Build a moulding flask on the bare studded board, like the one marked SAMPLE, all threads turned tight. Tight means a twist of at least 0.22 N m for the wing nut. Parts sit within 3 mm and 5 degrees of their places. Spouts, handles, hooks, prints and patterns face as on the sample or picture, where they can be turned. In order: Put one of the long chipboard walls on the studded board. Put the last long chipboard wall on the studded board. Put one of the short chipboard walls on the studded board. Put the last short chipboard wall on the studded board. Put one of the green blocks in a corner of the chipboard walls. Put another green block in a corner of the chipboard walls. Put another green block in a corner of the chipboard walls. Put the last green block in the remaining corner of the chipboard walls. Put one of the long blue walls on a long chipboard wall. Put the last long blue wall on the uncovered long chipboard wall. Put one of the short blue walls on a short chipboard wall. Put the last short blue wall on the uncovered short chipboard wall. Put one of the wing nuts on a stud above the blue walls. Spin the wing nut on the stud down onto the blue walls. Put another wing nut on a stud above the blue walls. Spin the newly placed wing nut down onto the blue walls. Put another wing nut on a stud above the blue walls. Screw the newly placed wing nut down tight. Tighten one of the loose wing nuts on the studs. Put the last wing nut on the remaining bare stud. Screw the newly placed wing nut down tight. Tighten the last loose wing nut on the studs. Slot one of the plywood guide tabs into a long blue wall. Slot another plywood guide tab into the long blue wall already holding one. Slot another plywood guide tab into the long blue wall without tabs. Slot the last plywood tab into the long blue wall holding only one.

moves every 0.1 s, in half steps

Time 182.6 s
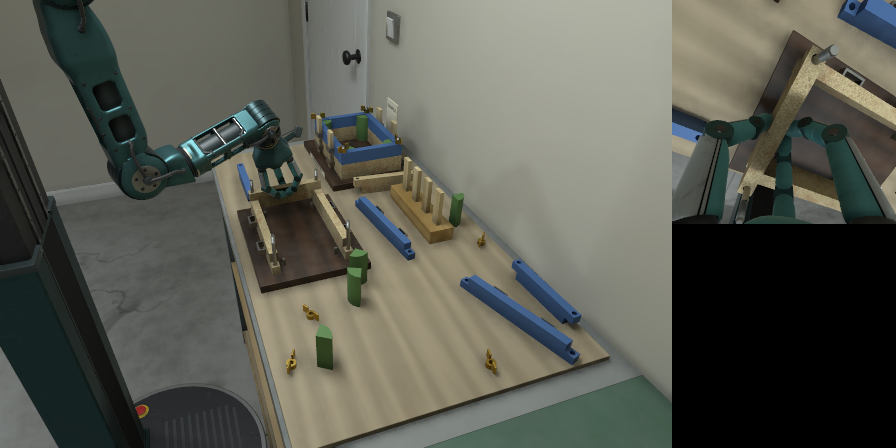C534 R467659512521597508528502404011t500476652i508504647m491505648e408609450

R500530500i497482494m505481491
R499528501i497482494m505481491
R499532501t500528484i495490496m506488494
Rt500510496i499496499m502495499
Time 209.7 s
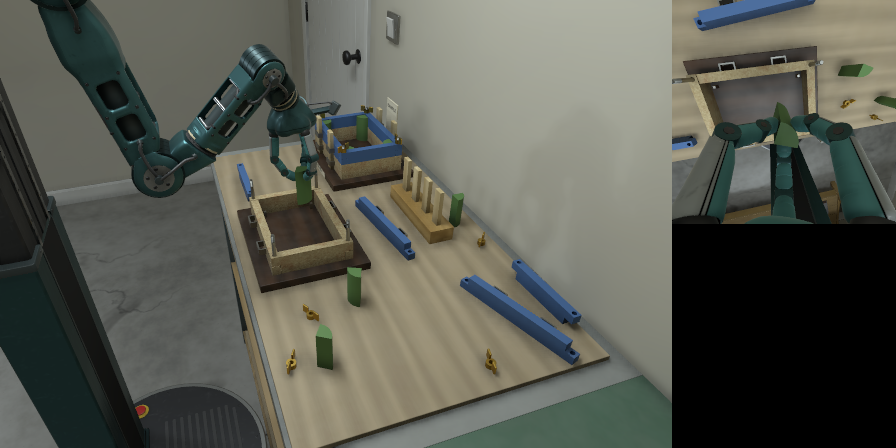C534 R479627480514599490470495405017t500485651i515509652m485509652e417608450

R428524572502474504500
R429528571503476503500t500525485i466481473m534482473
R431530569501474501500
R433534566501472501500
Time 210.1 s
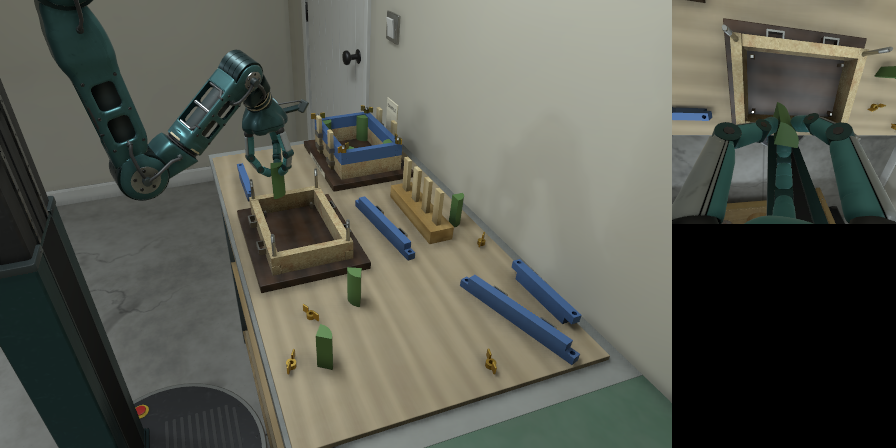C534 R463633496514599493490494401017t500485651i515509652m485509652e408609450

R440536559503474503500
R450536549503476503500
R470530532503482500500i466481473m534482473
R488524513503490500500i466481473m534482473
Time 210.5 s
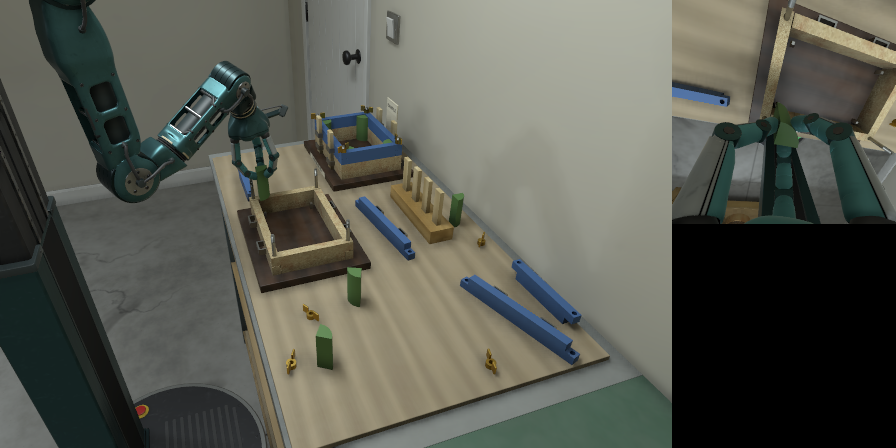C534 R454640505514599496506495400017t500485651i515509652m485509652e404610448

R497514503501496501500i466481473m534482473
Ri466481473m534482473
Ri466481473m534482473
Ri466481473m534482473
Rm534482473
R500502500m534482472
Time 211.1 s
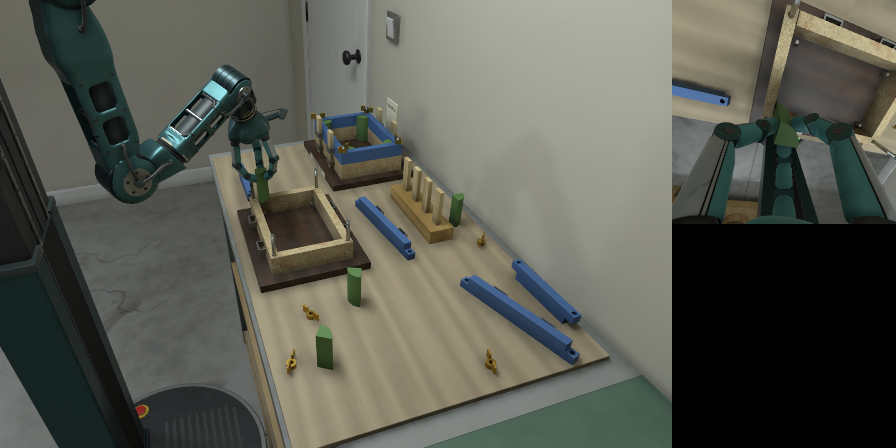C534 R454641505514599497507496400017t500485651i515509652m485509652e403610448

R501504499500498500500m534482472
R501506499m534482472
R500508500m534482473
R500510500m534482472
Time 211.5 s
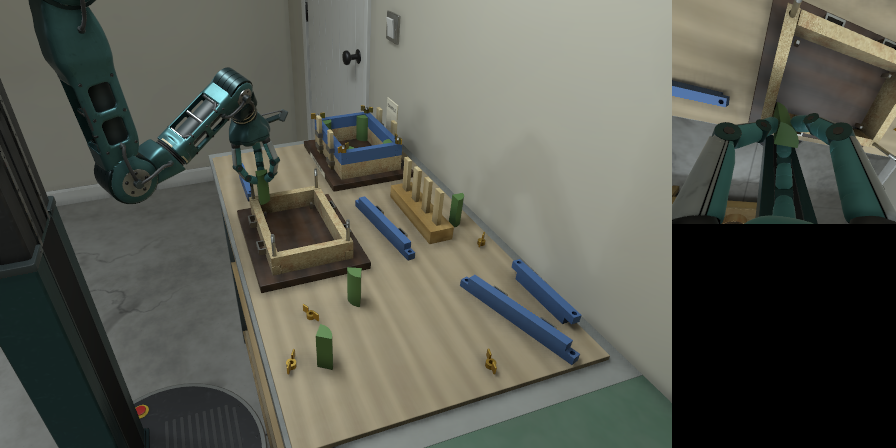C534 R454643505514599497507496400016t500485651i515509652m485509652e403610447

R500512500m534482472
R500514500m534482472
R500514500m534482472
Rm534482472
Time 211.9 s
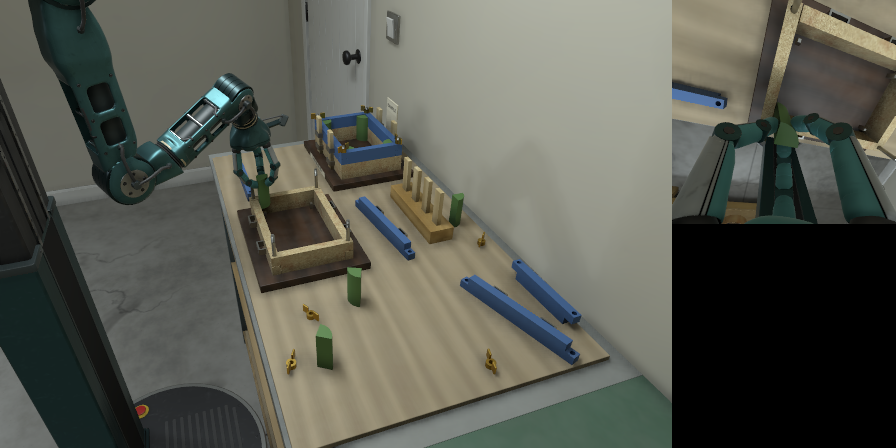C534 R454646505514599497507496400016t500485651i515509652m485509652e402610447

R500502500i466481472m534482472
Ri466481472m534482472
Ri466481472m534482472
R500500500i466481472m534482472
R499508499i466481472m534482472
R499514499i466481472m534482472
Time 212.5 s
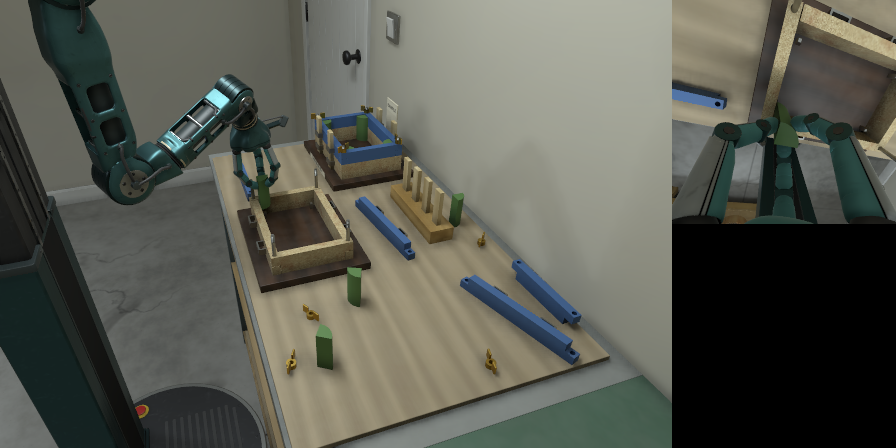C534 R454647505514599497507496400016t500485651i515509652m485509652e402610446

R499518501i466481472m534482472
R499520501i466481472m534482472
R500520500i466481472m535483472
R501518499i466481472m535483472
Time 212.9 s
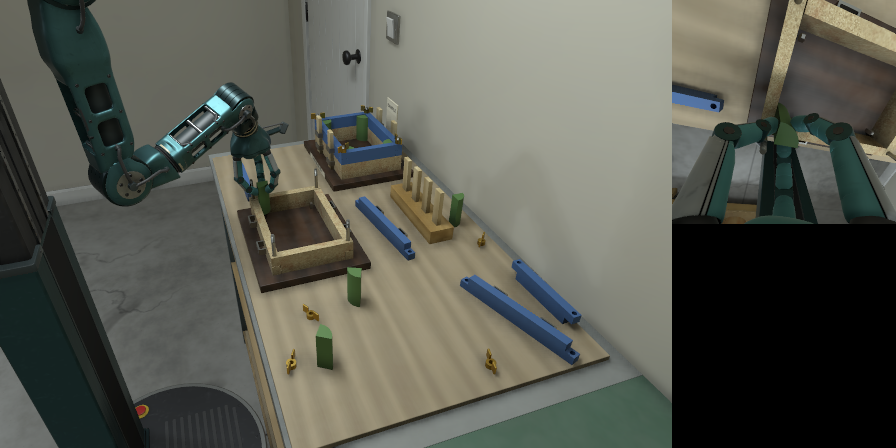C534 R454651505514599497507496400016t500485651i515509652m485509652e401610446

R500516500i466481472m535483472
R500512500i466481472m535483472
R500510500i466481472m535483472
R500508500t500519490i473485481m528486481
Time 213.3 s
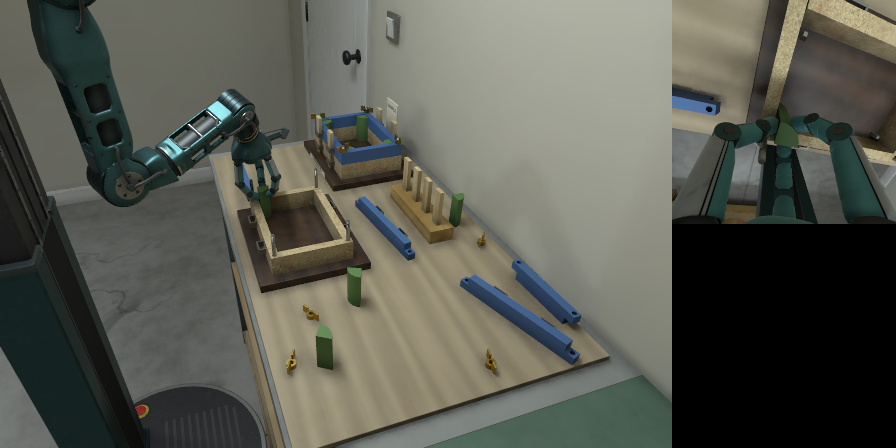C534 R454654505514599497507496400016t500485651i515509652m485509652e401610445

Rt500507497i490494495m510495495
Rt500499500i500500501m499500500
Rt500499500i501500500
Rt500499500i501501500m499501500
Rt500498499i501501499m499501499
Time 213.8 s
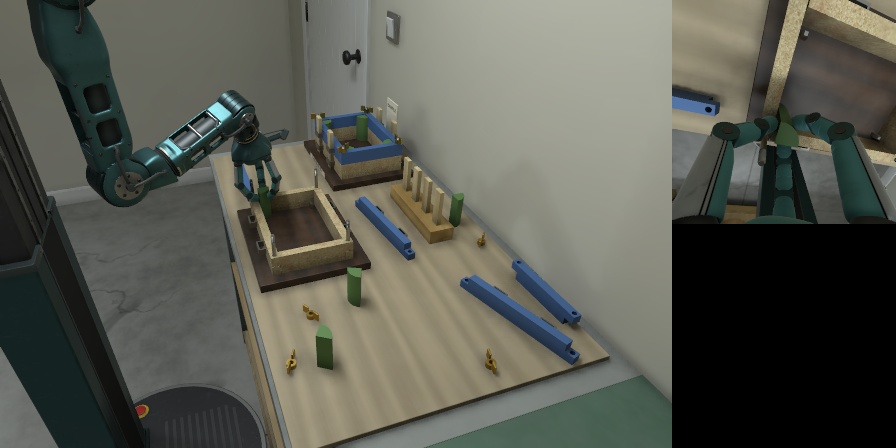C534 R454654505514599497507496400021t500483652i518510653m483510652e400610445

Rt500494499i504502499m495503499
Rt500493500i505503499m495503500
Rt500495501i503502500
hold
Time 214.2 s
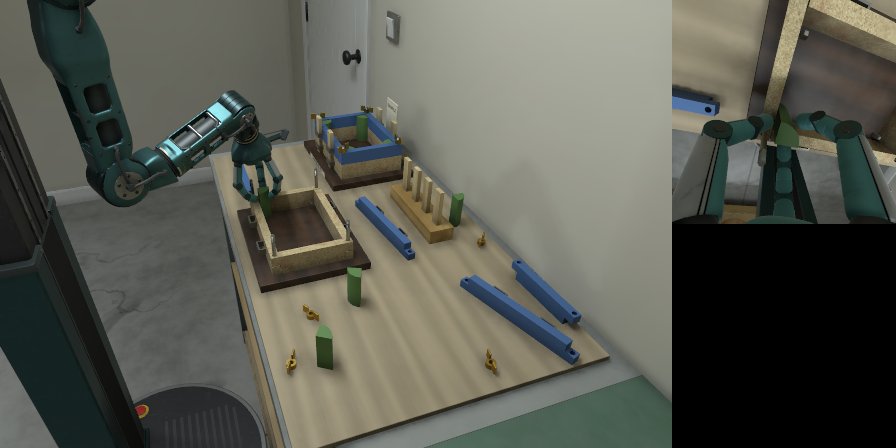C534 R454654505514599497507496400032t500476651i522512652m479512652e400610445

Rt500499501
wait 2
R500482500
R500464497t500497500i503501500m497502500
R501456496499500499500t500495500i504502500m496502500
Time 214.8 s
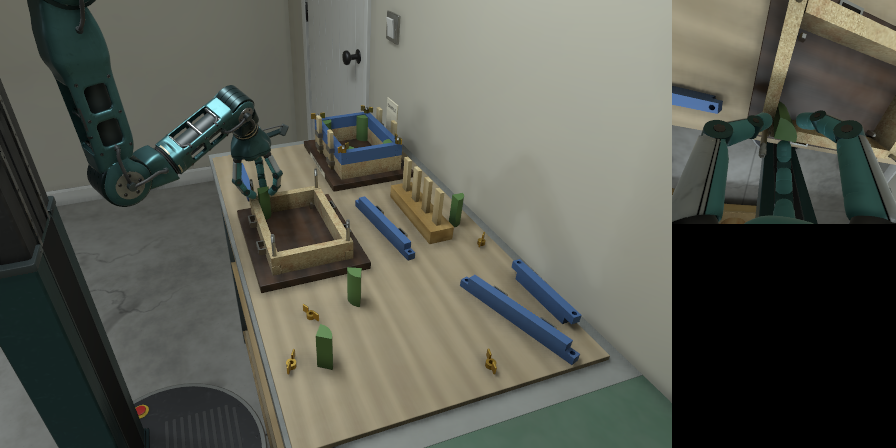C534 R454652505514599497508496400034t500475653i522513652m478513652e401610445

R509454490497500500500
R526458469496498502500
R542464446496498502500
R552476431496498502500
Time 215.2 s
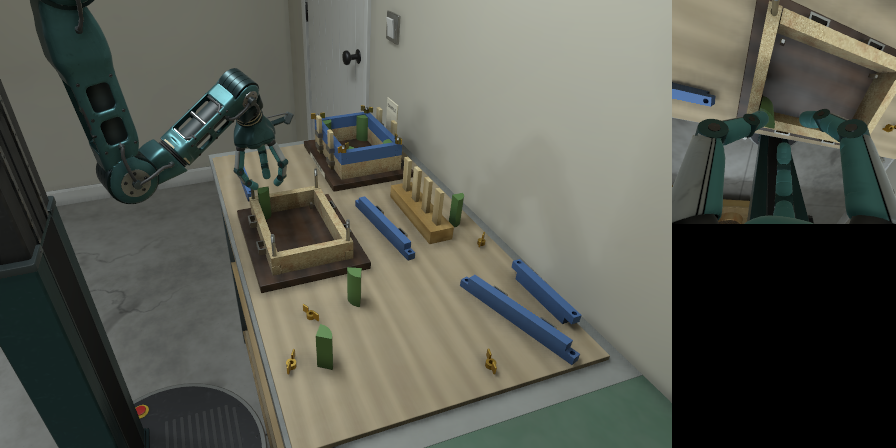C534 R459641498514599495508494401043t500470653i526515652m474515652e404610448

R561486423494498500500
R563496420494498500500
R562502421494498500500
R560506420494498500500
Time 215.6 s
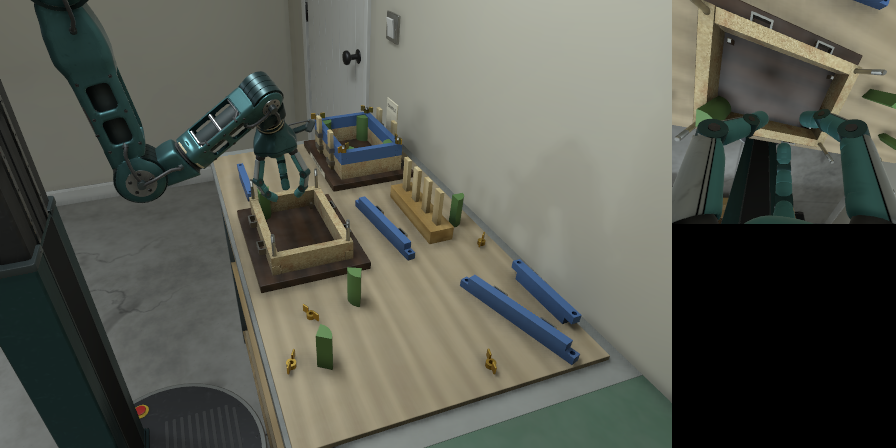C534 R472640480513599492510491401043t500470653i526515652m474515652e410609448

R562508418494498500500
R562510421494498500500
R562512421494498500500
R562514421494498500500
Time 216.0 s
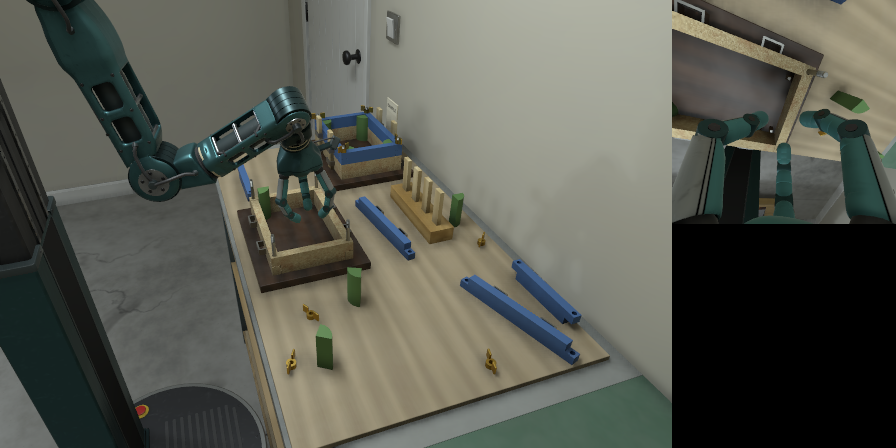C534 R484642465513599490512488401043t500470653i526515652m474515652e420608446

R560516420494500500500
R560518420494500500500
R561520423494498500500
R555520428494498500500
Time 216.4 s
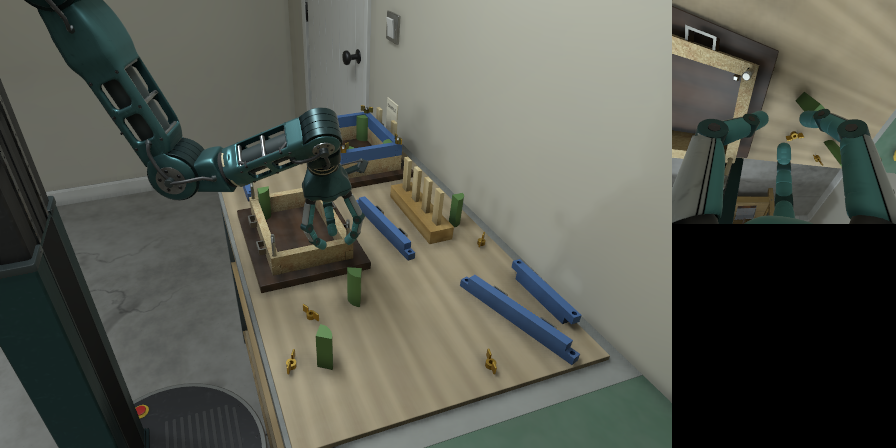C534 R499646444512598486513484402043t500470653i526515652m474515652e431604442

R548518439496498502500
R536516455496498502500
R523514469496498499500
R511508485
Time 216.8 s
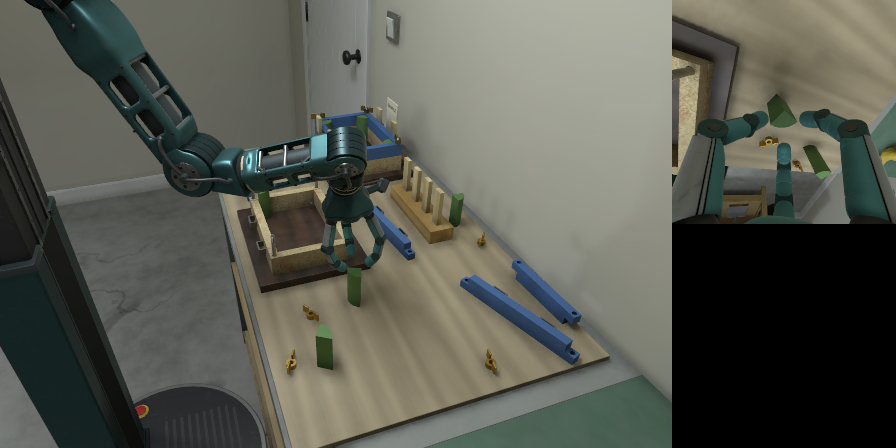C534 R507650434511598483515482403043t500470653i526515652m474515652e439600438

hold
hold
hold
hold
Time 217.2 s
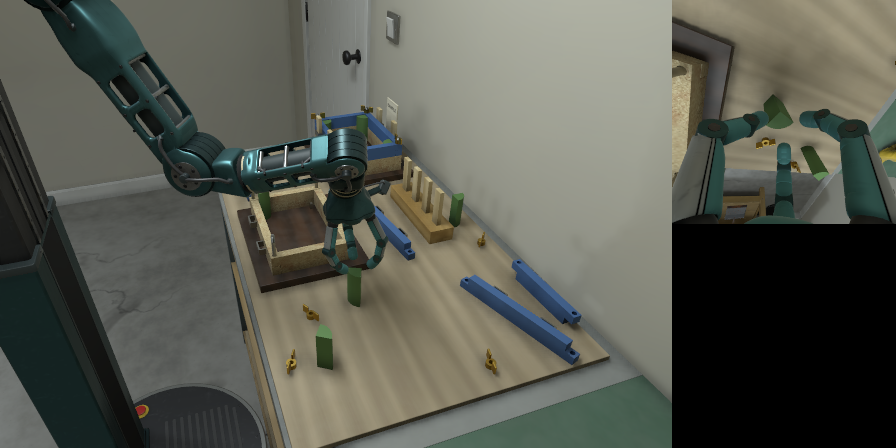C534 R508650433512598483515481403043t500470653i526515652m474515652e439600438

R500506500499502501500
R499514501
R499520501
R497524500
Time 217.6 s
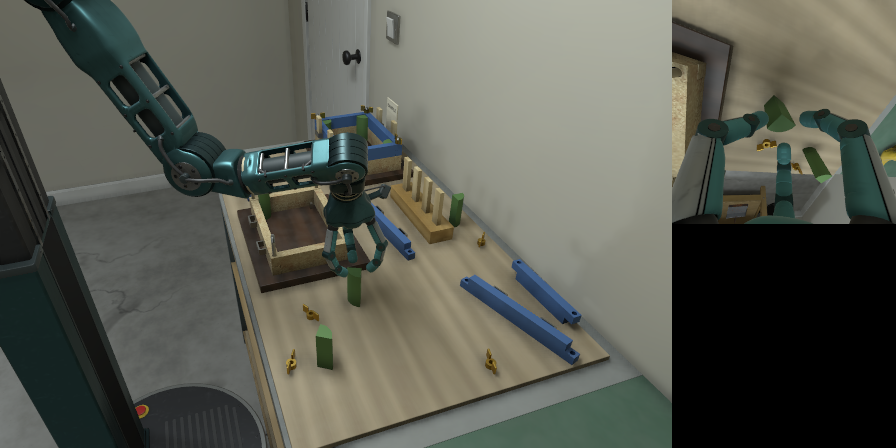C534 R508653433511598482514481403043t500470653i526515652m474515652e439600438

R499526499
R500526500
R500520500
R500512500
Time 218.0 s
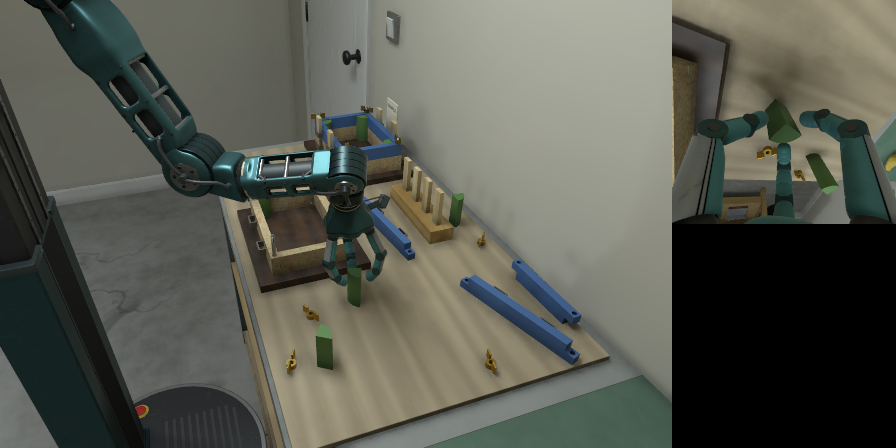C534 R507658433511598482514481403043t500470653i526515652m474515652e439601438

R500506500
hold
hold
Rt500503500i498499500m502499500
Rt500509500i494496500m507496500
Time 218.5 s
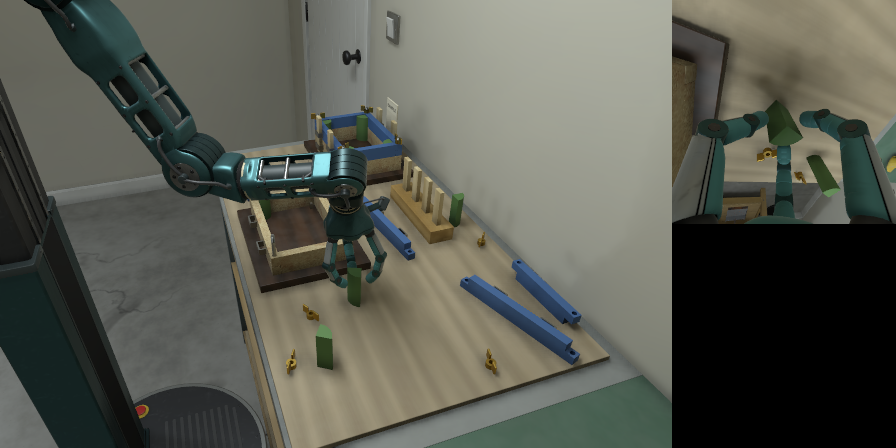C534 R507659433511598482514481403043t500470653i526515652m474515652e439601438

Rt500512500i490494500m510494500
Rt500512500i490494500m510494500
Rt500505500i491495500m509495500
Rt500501500i499499500m501500500
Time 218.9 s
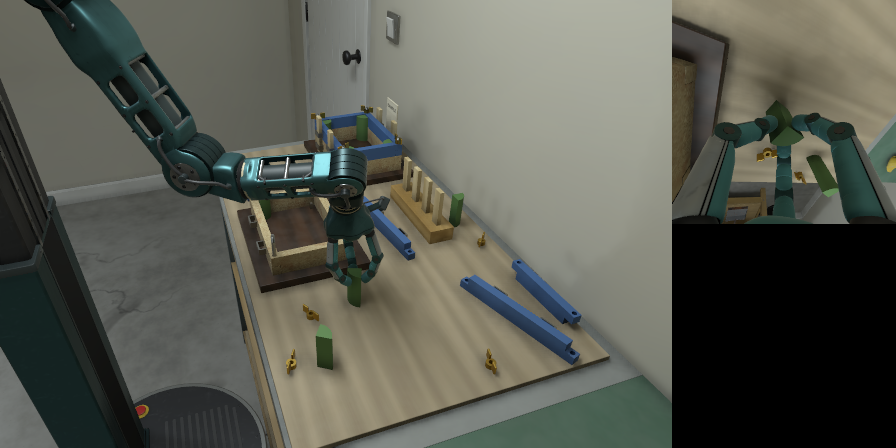C534 R508659433511598482514481403021t500482653i517510653m483510653e439601438

Rt500511494i487493492m513492492
Rt500522487i475485482m526485481
Rt500529482i467481473m534480472
R500494500t500527483i468481475
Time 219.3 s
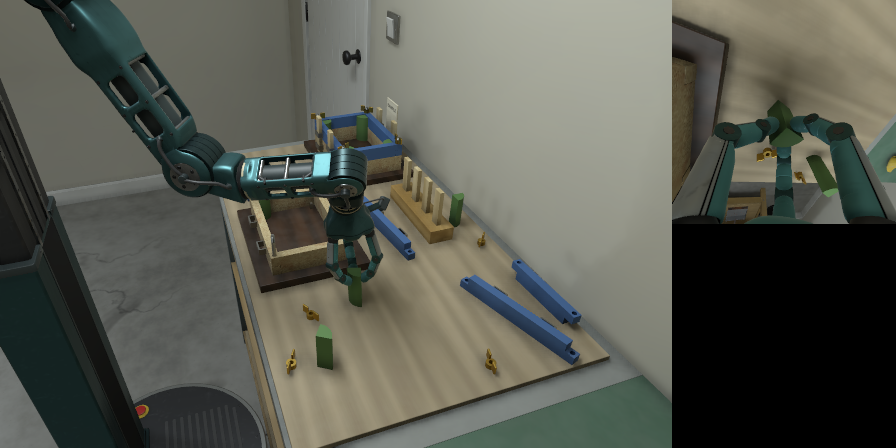C534 R508659433511598482514481403017t500485651i515509651m484509652e439601438

R500486500
R500478500
R500472500
R500466500
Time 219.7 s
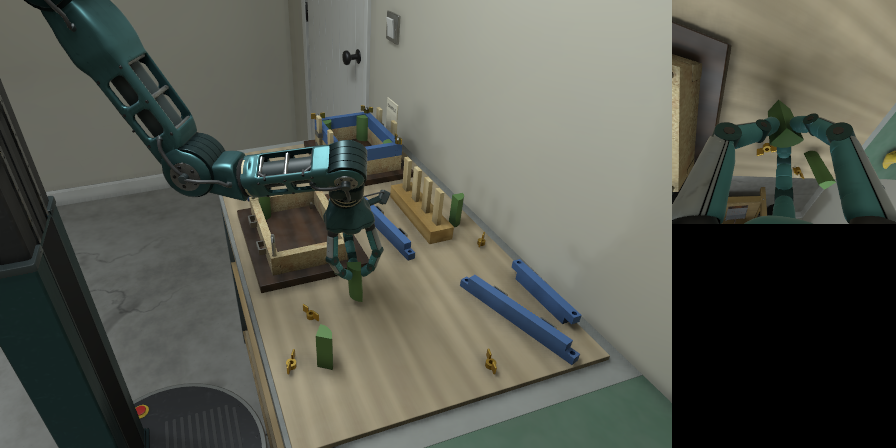C534 R508655433511598482514481403016t500485651i515508651m484509652e439601438

R500464500
R500470500
R500478500
R500486500
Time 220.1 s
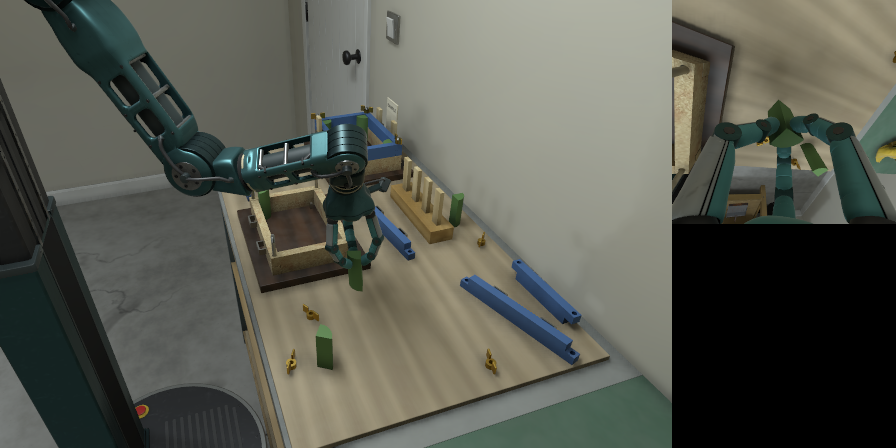C534 R508648433511598482514481403016t500485651i515508651m484509652e440600438

hold
hold
hold
R503480506499508499500
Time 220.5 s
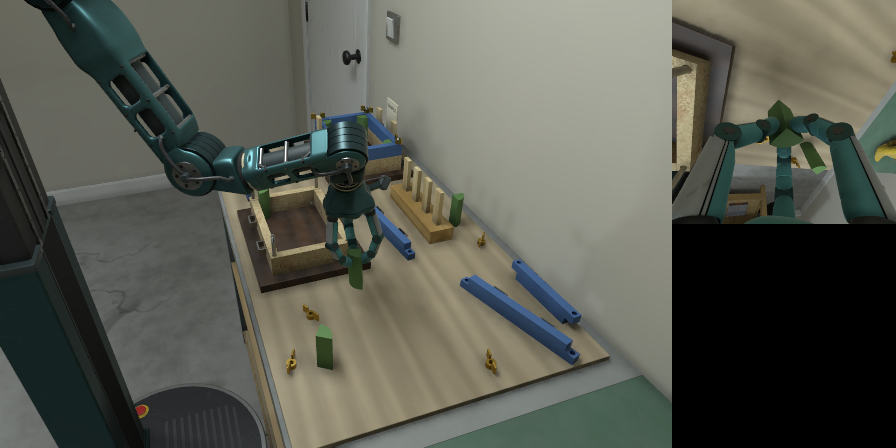C534 R508647433511598482513481403016t500485651i515508651m484509652e440600438

R503456514500518497500
R495444526499530499500t500526484i468483476m534480472
R485442537494542503500
R472450545493550507500
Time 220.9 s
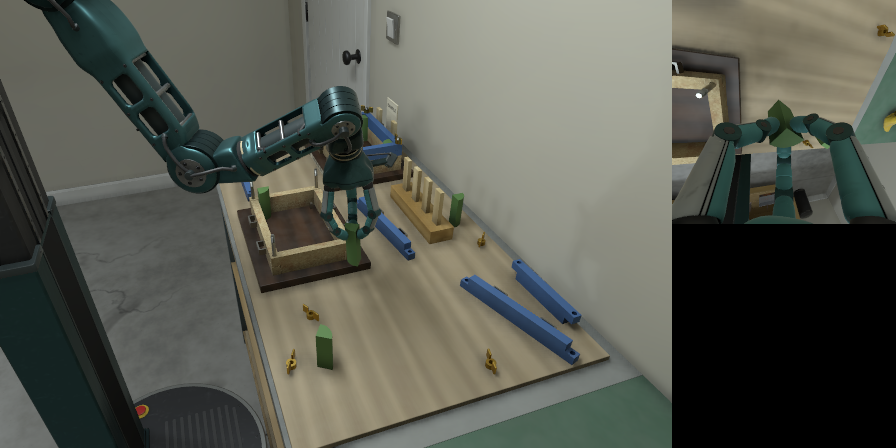C534 R506635439505597477488478403016t500485651i515508651m484509652e440600440

R464460548495554509500
R460470550496554510500
R462478550498554509500
R474484552502554504500i468483476
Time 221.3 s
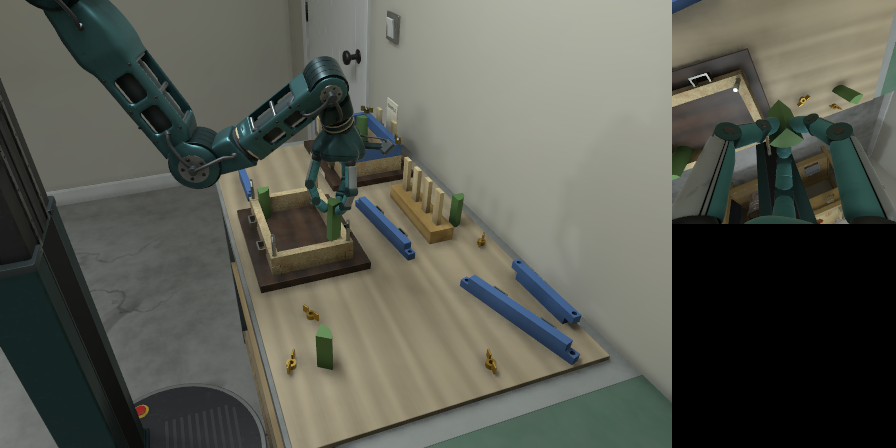C534 R498629449491596475456474414016t500485651i515508651m484509652e438601446

R487492556504554498500i468483476
R498504558507554495500i468483476
R505518559508552491500i468483476
R509538549508544491500i468483476
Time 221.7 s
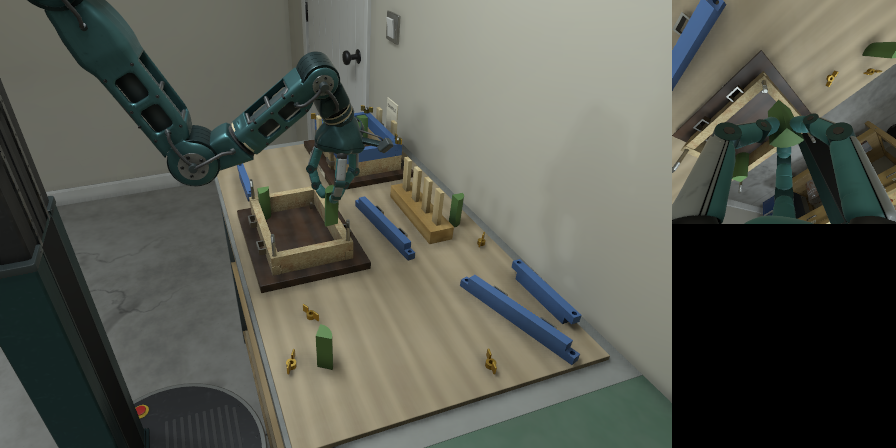C534 R497631463486598486422481441016t500485651i515508651m484509652e435602450

R510554536507532493500i468483476
R506554520504516496500i468483476m534480471
R503542506i468484476
R500522500i468484476
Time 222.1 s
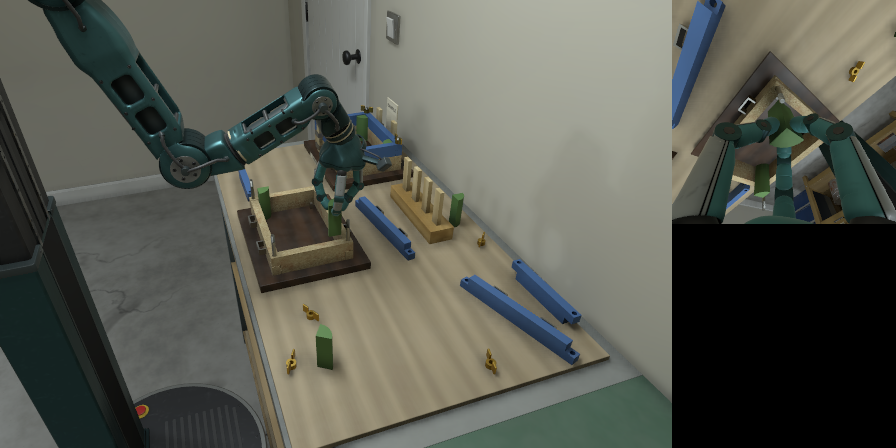C534 R498641467487599490415483449016t500485651i515508651m484509652e431604451

R500506500i468484476
Ri468484476
Ri468484476
R500500500499500499500i468484476
R499502499i468484476
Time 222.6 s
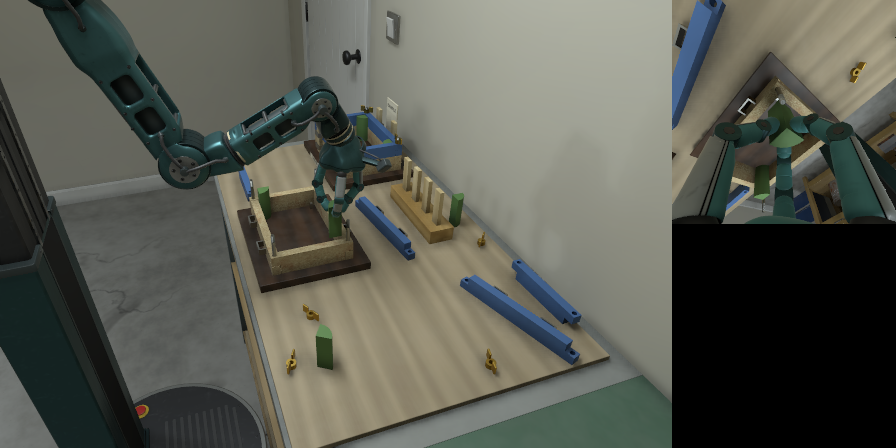C534 R499642467487599490415484449016t500485651i515509651m484509652e430604451

R499504499500500497500i468484476
R499506499i468484476
R499508499i468484476
R500510500i468484476
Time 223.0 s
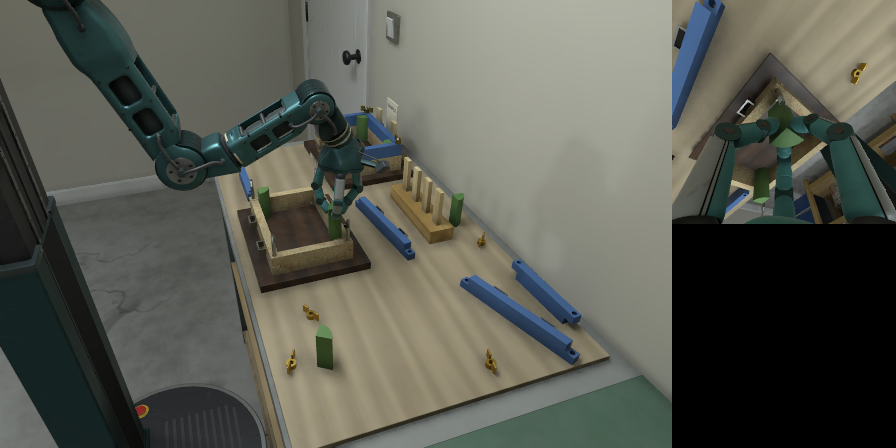C534 R498643467489599489415485449016t500485651i515509651m484509652e429605451

R500512500i468484476
R500514500i468484476
R500514500i468484476
R500508500i468484476
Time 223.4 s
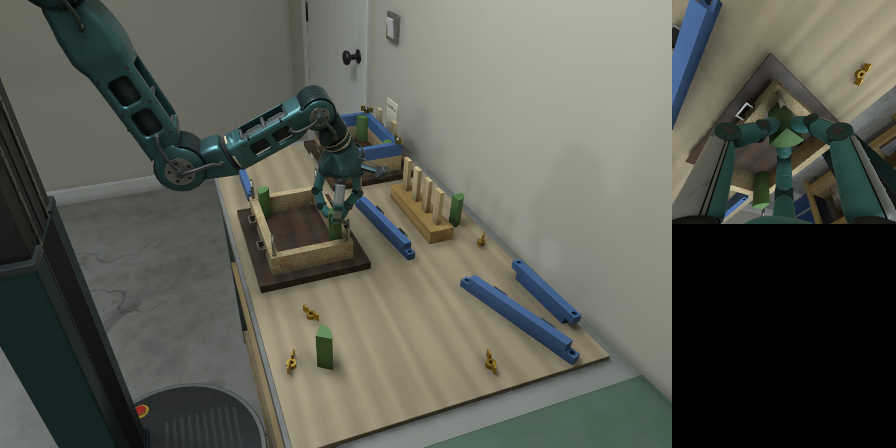C534 R498646467489599489415485449016t500485651i515509651m484509652e428605451

Ri468484476
Rt499525485i468484477
Rt499525485i468485477m535480471
R500500500t499525485i468485477
R500506500t499525485i467485477
R500514500t499525485i467485477
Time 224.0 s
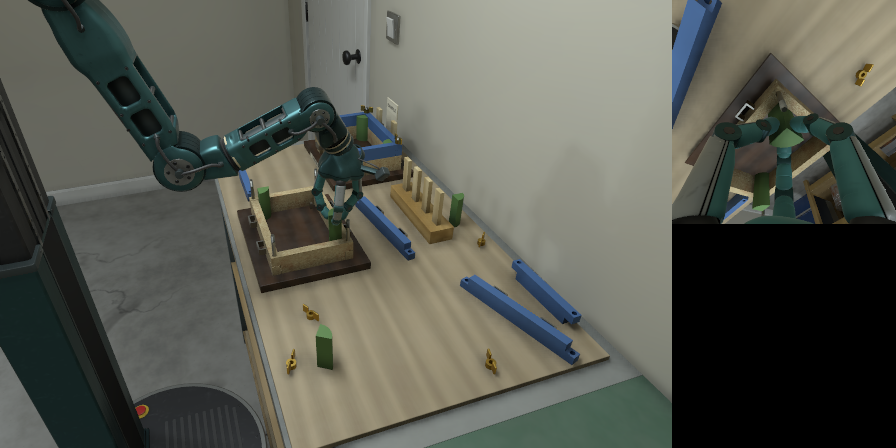C534 R498647467489599489415485449016t500485651i515509651m484509652e428605451

R500520500t499525485i467485477
R500520500t499525485i467485477
R500520500t499525485i467485477
R500518500t499525485i467485477
